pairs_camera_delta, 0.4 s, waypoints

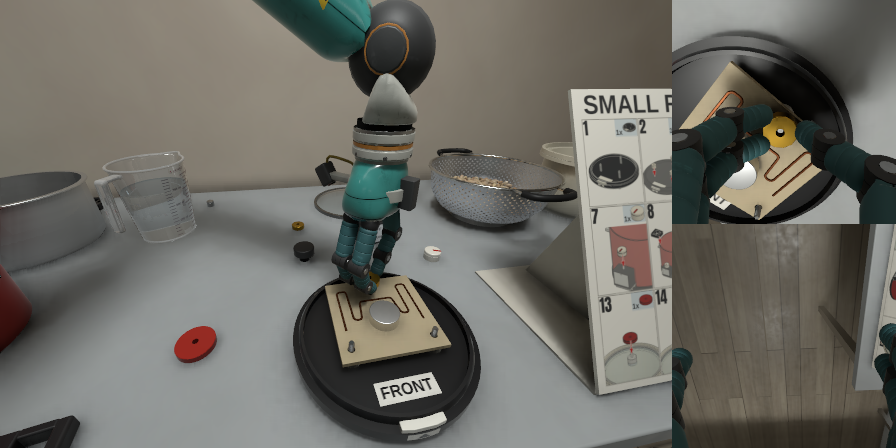R 498 -4 -50, 0 88 48, -16 -48 87, 126, tips 0 -75 146, 12 74 147, -12 74 147. L 44 62 333, -1 88 47, 64 -36 68, 16, tips 0 16 145, 12 -16 146, -12 -17 146. Base. Head 36 29. Camera 273, 0 -88 -48

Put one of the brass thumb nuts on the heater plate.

R: position x=+0 y=+1 z=+0 rotation rx=-0.1 ry=+0.0 rz=+0.0 | L: position x=+0 y=+0 z=-2 rotation rx=-0.1 ry=+38.3 rz=+20.7 grip=-15 thumb thumb_x=+0 thumb_y=-7 thumb_z=-3 index index_x=+0 index_y=+4 index_z=-1 middle middle_x=+0 middle_y=+6 middle_z=-2 | base forward=+0 left=+0 turn_left=+0.0 | head pan=-0.1 tilt=+0.0
